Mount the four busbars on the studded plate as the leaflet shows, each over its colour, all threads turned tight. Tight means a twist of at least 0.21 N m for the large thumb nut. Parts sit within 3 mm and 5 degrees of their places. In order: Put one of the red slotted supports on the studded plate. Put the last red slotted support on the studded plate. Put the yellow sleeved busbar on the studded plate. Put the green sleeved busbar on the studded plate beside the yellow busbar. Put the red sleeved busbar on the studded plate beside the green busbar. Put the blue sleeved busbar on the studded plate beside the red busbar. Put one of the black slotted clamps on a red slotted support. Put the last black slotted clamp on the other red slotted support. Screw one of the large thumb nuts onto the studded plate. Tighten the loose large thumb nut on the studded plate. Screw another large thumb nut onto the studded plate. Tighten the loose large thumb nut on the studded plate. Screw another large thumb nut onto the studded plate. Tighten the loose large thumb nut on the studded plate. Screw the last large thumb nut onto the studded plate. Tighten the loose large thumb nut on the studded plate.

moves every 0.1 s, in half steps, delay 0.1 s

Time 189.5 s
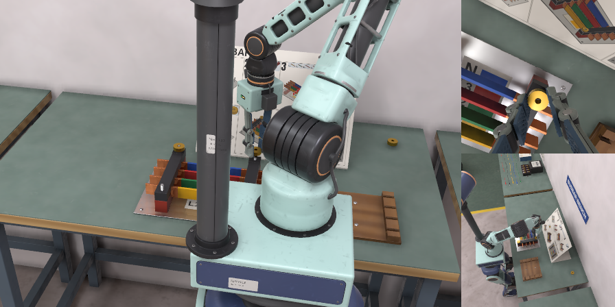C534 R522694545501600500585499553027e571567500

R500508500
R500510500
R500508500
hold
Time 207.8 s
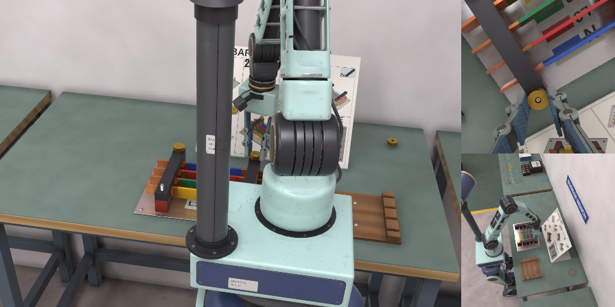C534 R521696545499600501420498561028e527553495

R504504501498614499500
R504504501498616499500
R504504501500618497500
R504504501500616497500
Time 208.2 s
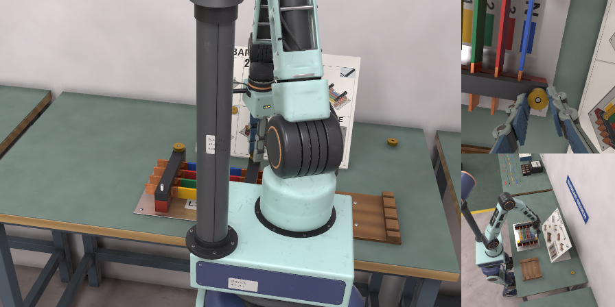C534 R521696545500600501493499600028e519554494

R504504501500616497500
R506504502498616499500e464508499
R506504502498614499500
R506504502500610497500
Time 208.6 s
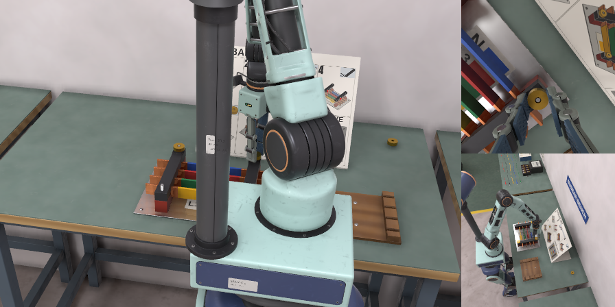C534 R521696544501600500572499569028e511555493

R506502502500592497500
R506502502501566498512
R506502502501536498500
hold
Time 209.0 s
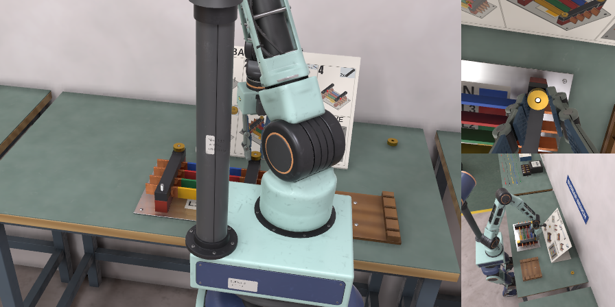C534 R521696545501600500599499516035e506557493

R500502500
hold
hold
R500500500500450500500
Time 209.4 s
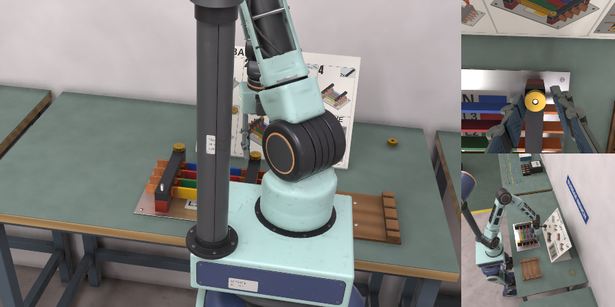C534 R522696545501600500599499514040e505557493

R498500499500402500500
R500500500500382500500
R500500500500380500500
R498500499500382500500
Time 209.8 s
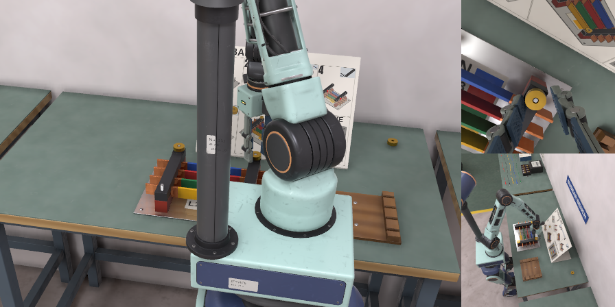C534 R522696545501600501568498573040e513555494

R500500500500380500500
R500500500500384500500
R500500500500384500500
R498500499500380500500
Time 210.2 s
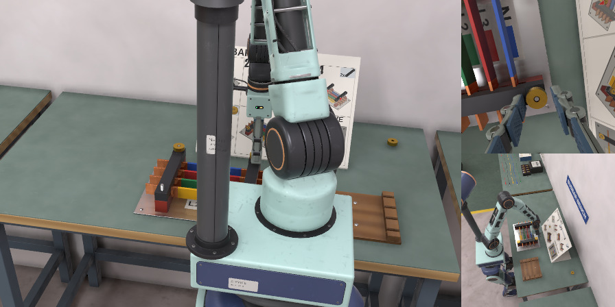C534 R522696545501600502486498599040e521554494

R498500499500382500500
R500500500499382502500
R499500502499382502500
R499500502500382500500
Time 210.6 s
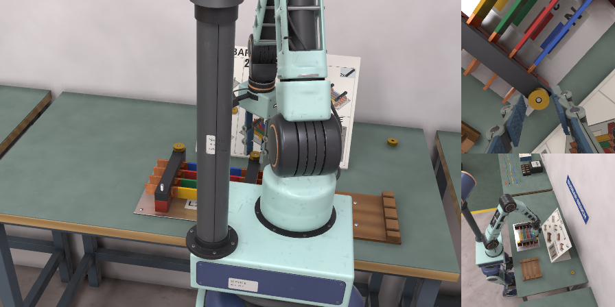C534 R522696545499600501414499551040e530554496

R498500499500382500500
R498500499500382500500
R500500500502382501500e548506509
R500500500500382500500
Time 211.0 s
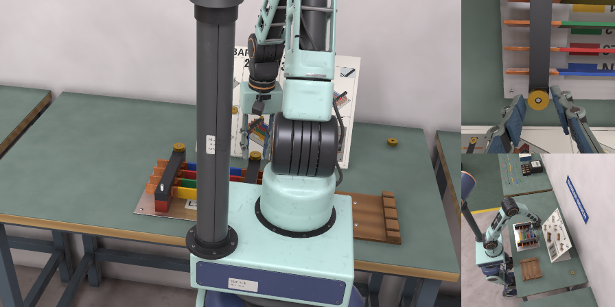C534 R521696545499600500406499466040e539555497

R501500498500382500500
R498500499500382500500
R500500500500382500500
R500500500502382501500
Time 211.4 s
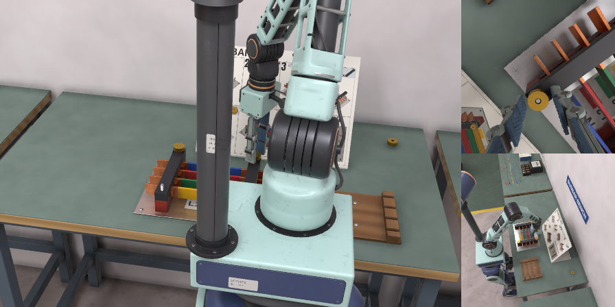C534 R521696545499600499467499406040e547557499

R500500500500382503500
R500500500500384500500
R500500500500384500500
R500500500500384500500
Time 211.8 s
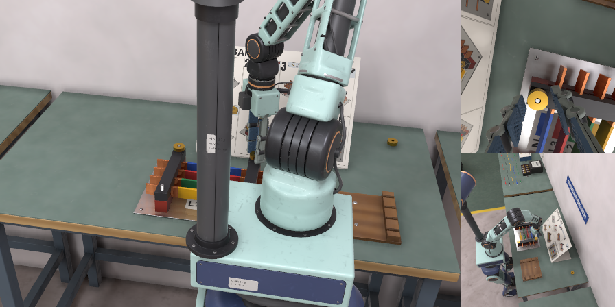C534 R522696545500600498552498415040e556560500

R500500500502382501500
R500500500502382501500
R498500499502386501500
R500502500500406500500
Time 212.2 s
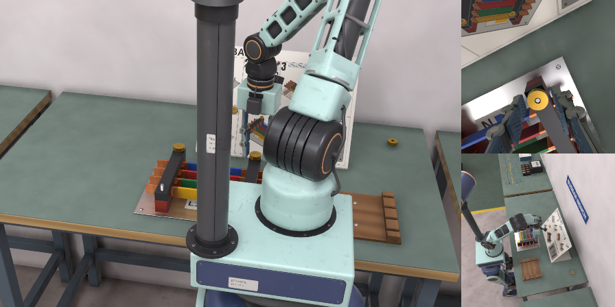C534 R522696545501600499599498487040e565564501

R500502500500434500476
R500500500500466500500
R500500500500490500500
R500500500
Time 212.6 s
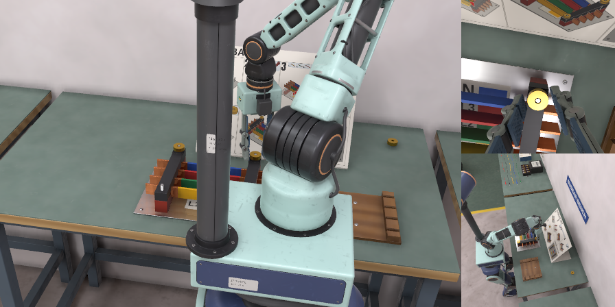C534 R522696545502600499596498528029e568567502

hold
hold
hold
hold
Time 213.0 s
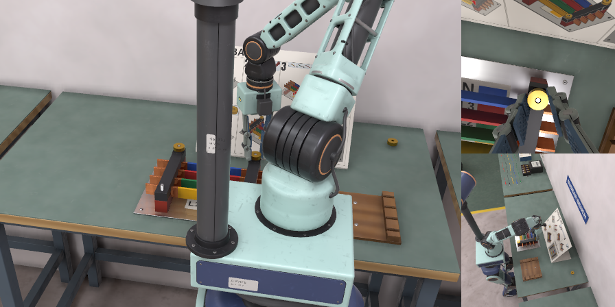C534 R522696545502600499596498528028e568567502

R500500500500550500500
R500500500500598500500
R500500500500616500500
R500500500498618499500
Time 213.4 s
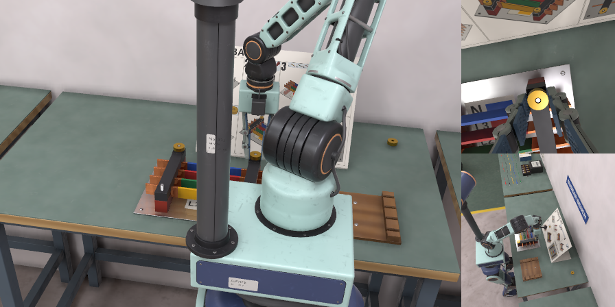C534 R522696545501600499596499472028e562563501

R500500500498620499500
R500502500498620499500
R500502500498618499500
R500502500498618499500e466488493
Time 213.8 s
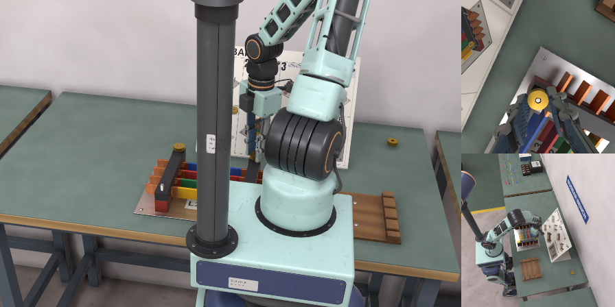C534 R522696545499600499537499407028e553559500

R500502500498616499500
R500502500498616499500
R502502501497616500500
R503502500497620500500
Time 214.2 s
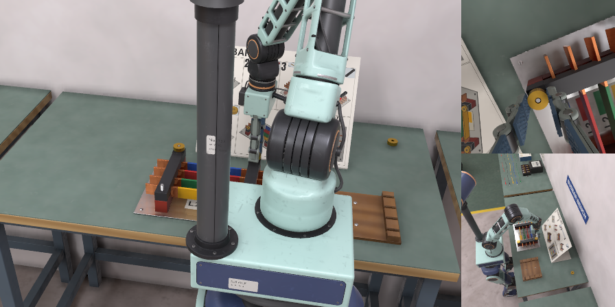C534 R521696545498600500452499412028e545556498

R503502500497620500500
R502502501497618500500
R502502501497616500500
R502502501497620500500
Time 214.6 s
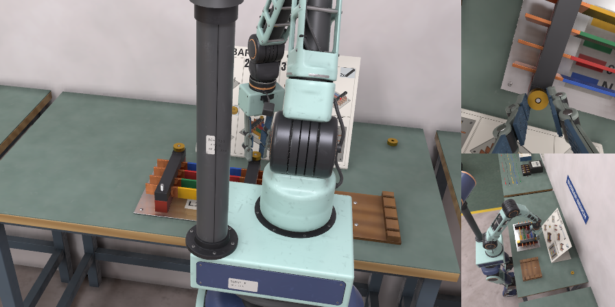C534 R521696545498600501402499483028e536554496

R503502500497616500500
R503502500500618500500
R503502500500618500500
R504502501500618500500
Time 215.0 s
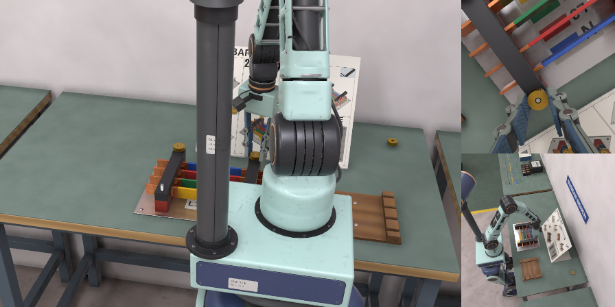C534 R521696545499600502424498565028e528553495

R504502501498620499500
R504502501498620499500
R504502501500618497500
R504502501500614497500e464504499
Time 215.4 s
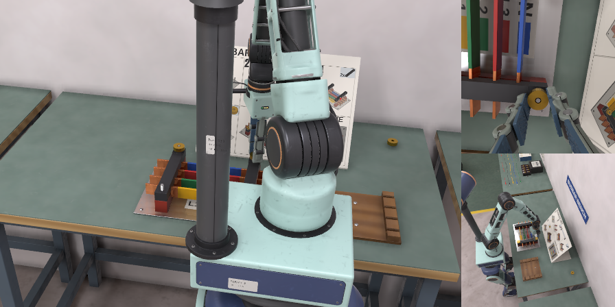C534 R521696544500600502502498600028e519554494

R504502501500592497500
R506502502500570500500
R506502502500560500500
R500500500500492500500
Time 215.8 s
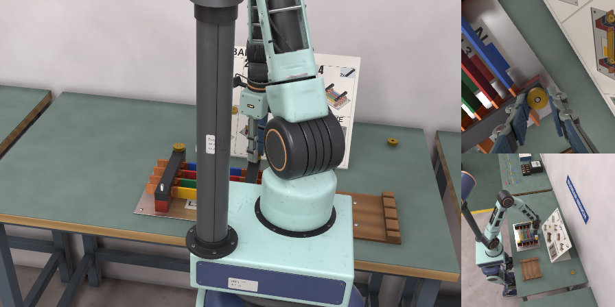C534 R522696544500600500557499582028e515555494

hold
hold
hold
hold
R498500503500512500500
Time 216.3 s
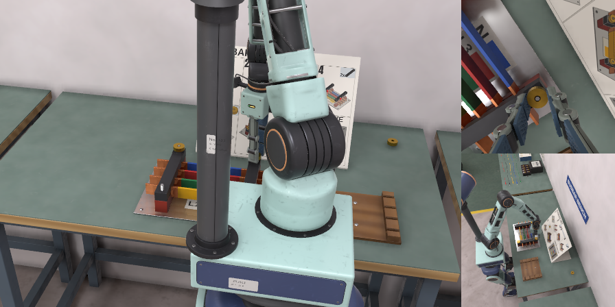C534 R522696544501600500546499589027e515554494

R498500503500524500500
R498500503500520500500
hold
hold
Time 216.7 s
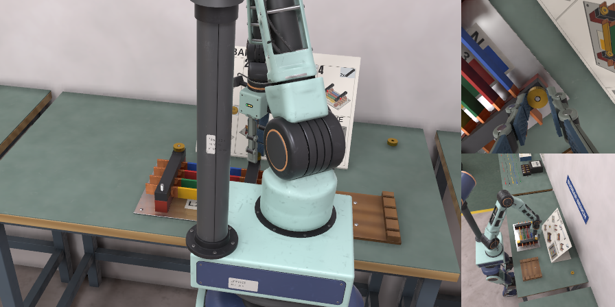C534 R521696544501600500557500582027e514555494

R499500502503518500500
R499500502503534500500
R499500502500526500500
R500500503500510500500
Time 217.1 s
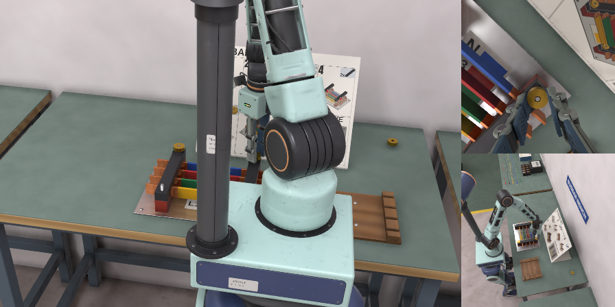C534 R521696544501600500568499573027e512555494

hold
R500500503
R500500503501500498513
hold
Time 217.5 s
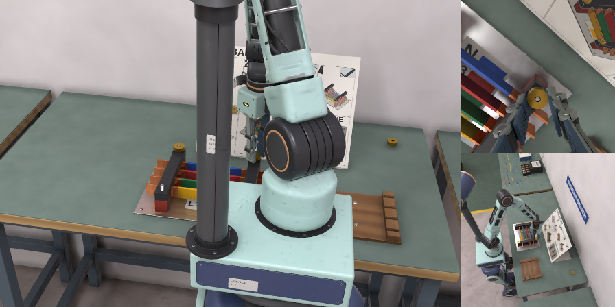C534 R521696544501600500569499572027e512555494

R500500500500500500500
hold
R498496499
R500472500
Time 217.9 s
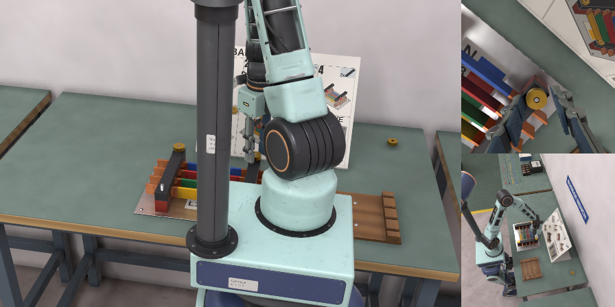C534 R521696544501600500570499572040e512555494

R502440501500498500504
R509406501502494501500
R519388504500492500500
R540388506498490499500
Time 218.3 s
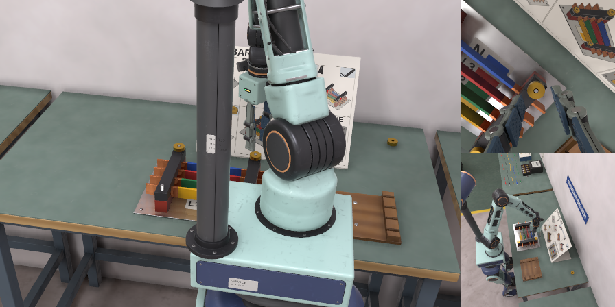C534 R523681545501600501567499574044e517547481

R564404510498488499500
R592436515500486500500
R615466517498486499500
R623490523498486499500
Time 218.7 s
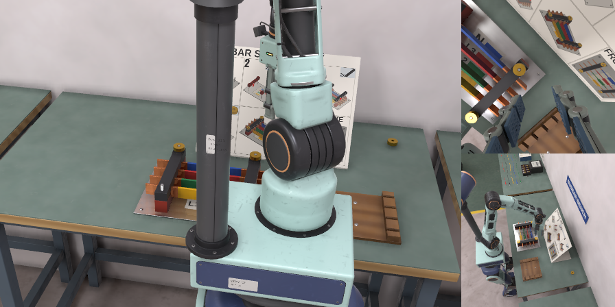C534 R538663547501600501560499580044e525544476

R629498529498484499500
R629502532500482500500
R628502536501482498500
R624502546501482498500
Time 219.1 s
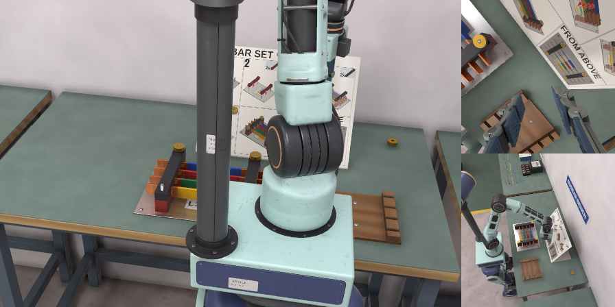C534 R566662553500600500550500587044e532549488

R620502552501482498500
R617502560501484498500
R614500568501482498500
R605502573501482498500
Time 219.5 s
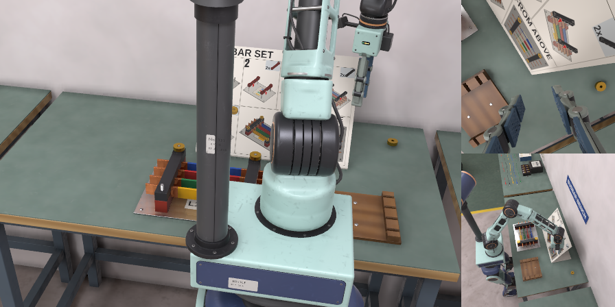C534 R592662565500600500538500592044e544560504

R599506582501484498500
R595526581501484498500
R585552574503486500500
R568582560503486500500
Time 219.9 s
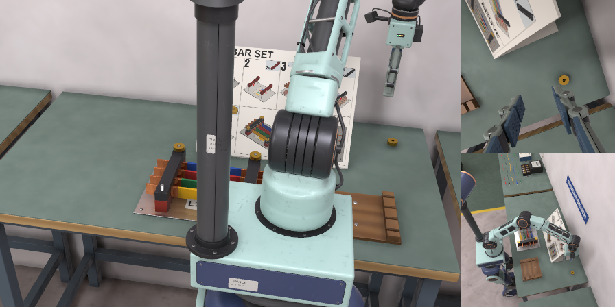C534 R614666582500600500526500596044e560580518

R551606546504488498500
R528612529504490498500
R515604518504492498500
R506586509501494498500
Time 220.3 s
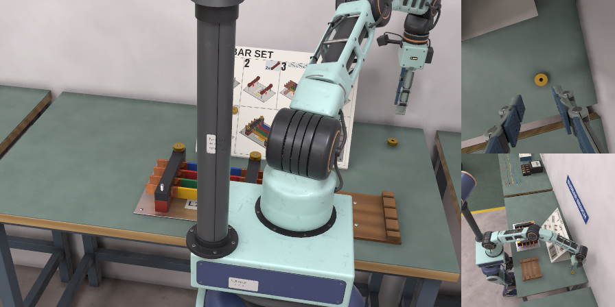C534 R624688590500600500518500598044e570599524

R501570506501496498500
R500552503
R500532500
R500514500
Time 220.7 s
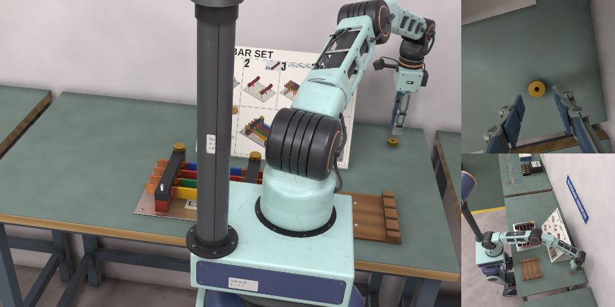C534 R624701591501600501515499599044e571605525

hold
hold
hold
R498522499
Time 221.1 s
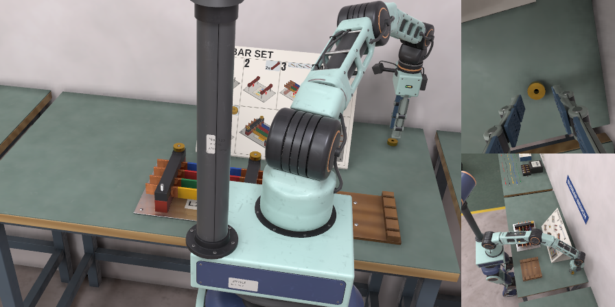C534 R624703591501600501515499599044e571605526

R496542495
R496546495
R500532500
R500518500
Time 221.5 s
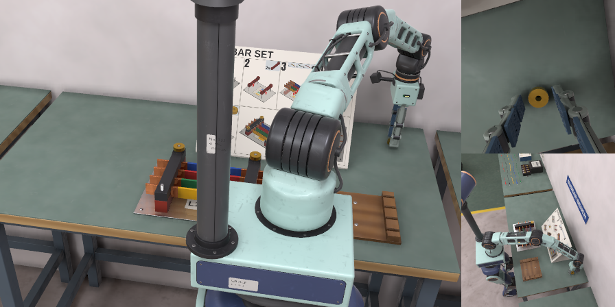C534 R624711590501600501515499599044e571609526

R500506500
hold
R500498500500498500472
R500500500
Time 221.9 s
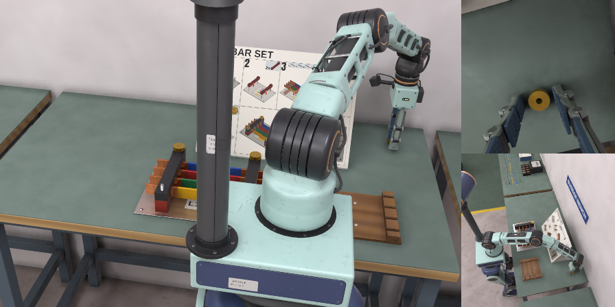C534 R624712590501600501515499599044e571609526

hold
hold
hold
hold
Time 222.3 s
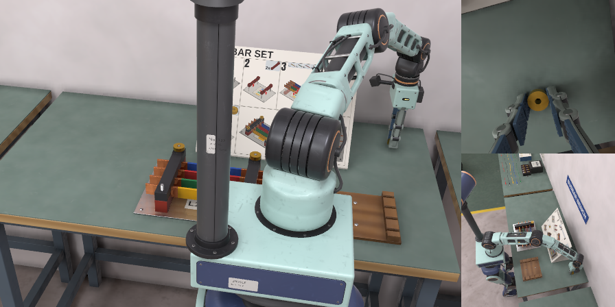C534 R624712590501600501514499599028e571609526

hold
hold
R500470500500484500500
R497436500500464500500
R492402497500440500500
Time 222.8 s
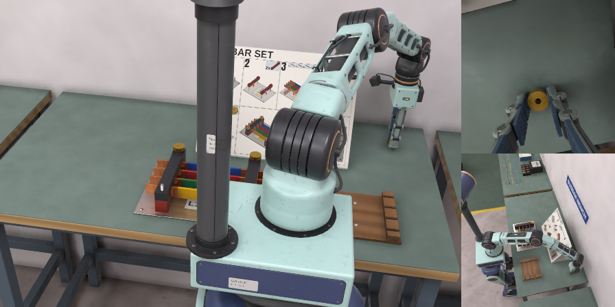C534 R624708590501600501506499600028e571605525

R485388490500420500500
R474376484500406500500
R461380475499402502500
R445394467497404500500
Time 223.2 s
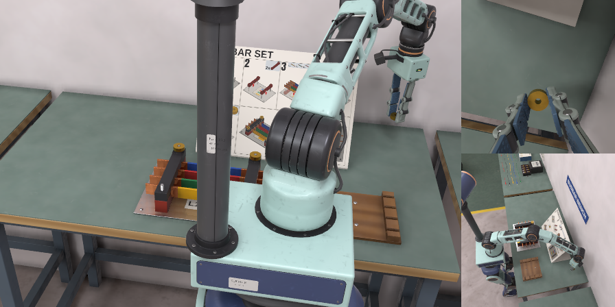C534 R619683588501600502447498585028e568586518

R431404456497402500500
R413422446497402500500
R400440440499402502500
R391464436499402502500
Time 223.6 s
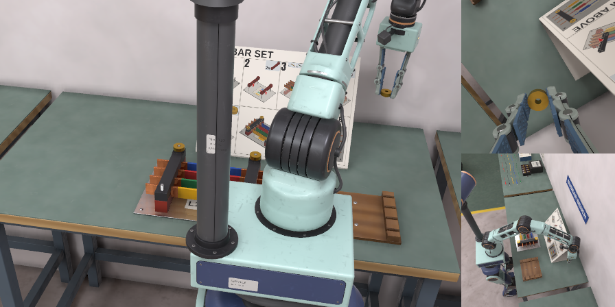C534 R603664578500600502404499528028e559564503

R388480434497402500500
R386492432497400500500
R386496432499402502500
R388500434499404502500
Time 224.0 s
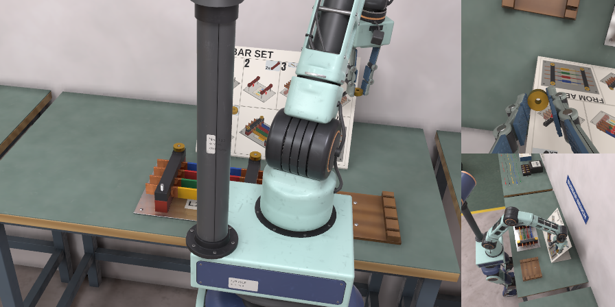C534 R580660563499600501410500457028e550551488

R385500434497402500500
R387500438497404500500
R386500440499402502500
R383498440499402502500
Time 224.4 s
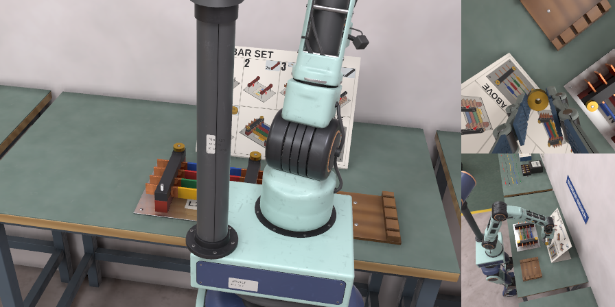C534 R555661550500600499462499408028e542544475

R382498442499402502500
R383500445499404502500
R383500447499406502500
R380500448499404502500
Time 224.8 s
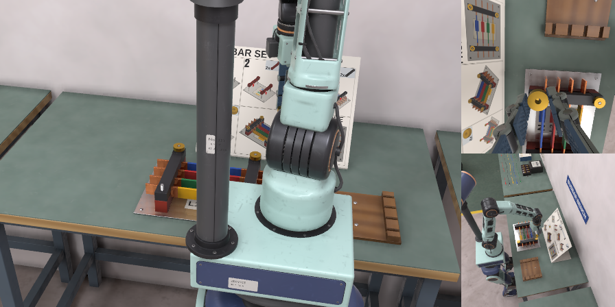C534 R530660537501600499534499406028e535541465

R379500447499402502500
R381500451499404502500
R380504452499402502500
R380510452499402502500
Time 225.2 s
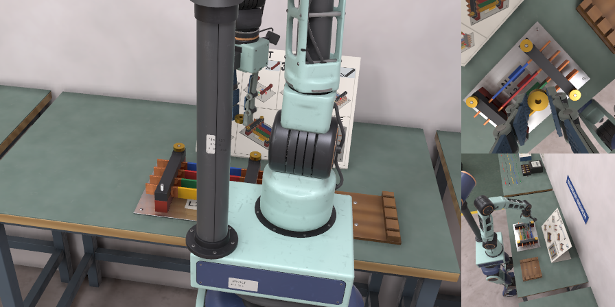C534 R504661526502600500588498453028e530540461

R381520453499404502500
R384536456498404503500
R392554459498404503500
R412572465500410503500
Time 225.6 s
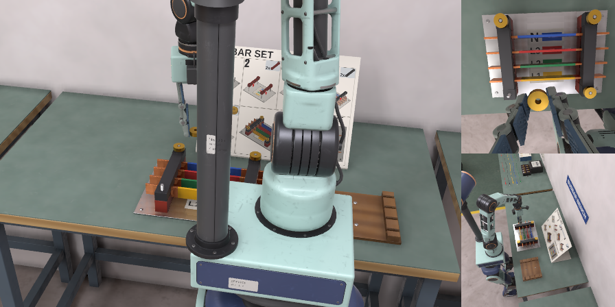C534 R479667516503600500597498525028e527543472

R432582472500416503500e464536587
R455584481499426502500e464538580
R476574493500442503500
R492560497500462503500
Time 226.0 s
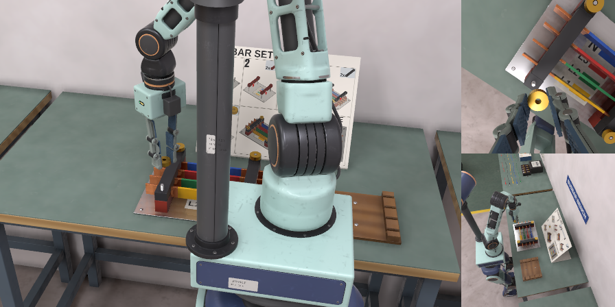C534 R465684511502600500566498575028e519551489

R498542499499482502500
R500522500500494500500
R500508500
R500502500
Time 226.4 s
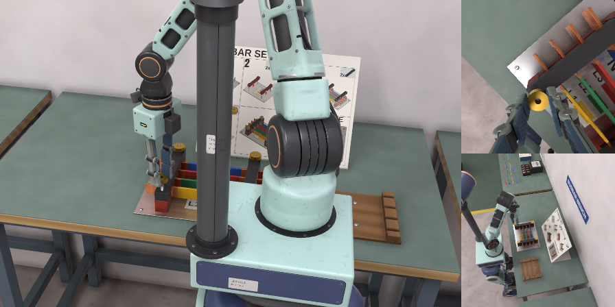C534 R465692511502600501556499583028e517554494

hold
hold
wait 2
R500502503499502502500
R500506503
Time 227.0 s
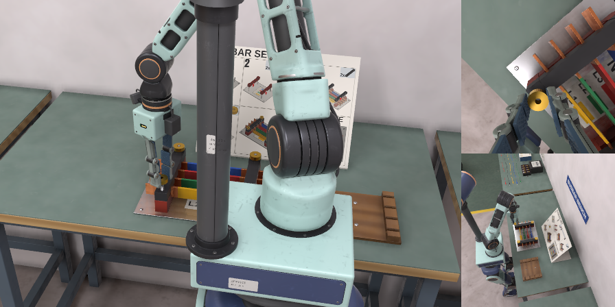C534 R465692511502600501556499583028e517554494

R502510501499502502500
R500510500
R500510500
R500510500
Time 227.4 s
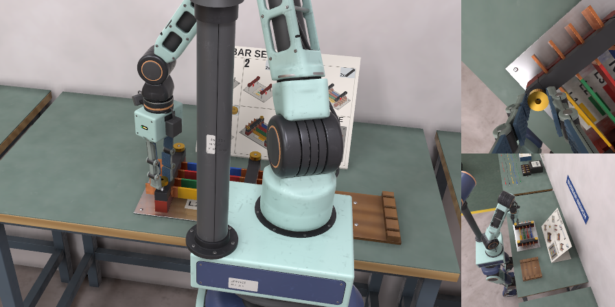C534 R465694511501600500557500582028e516555496

R500510500
R500510500
hold
hold
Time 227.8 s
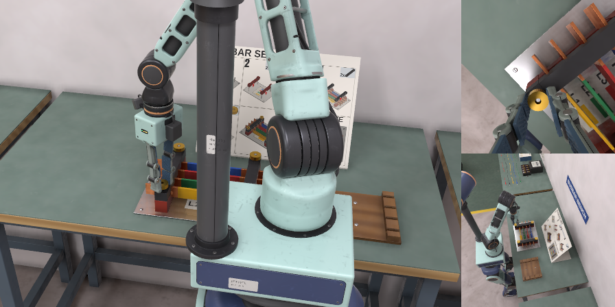C534 R465696511501600500557500582028e515556496

R500504500500548500500
R502504501500596500500
R502504501501614498500
R502504501500616497500
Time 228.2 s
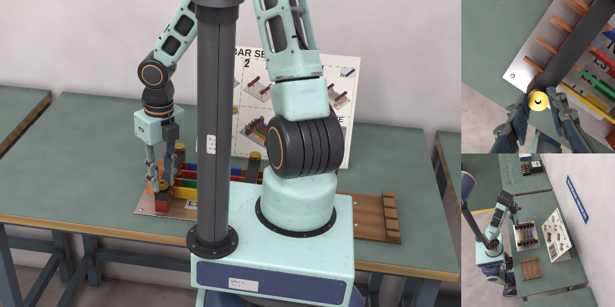C534 R465696511500600500587500549028e512554492

R502504501498618499500
R502504501498616499500
R502502501501616498500
R502502501500618497500e469494468
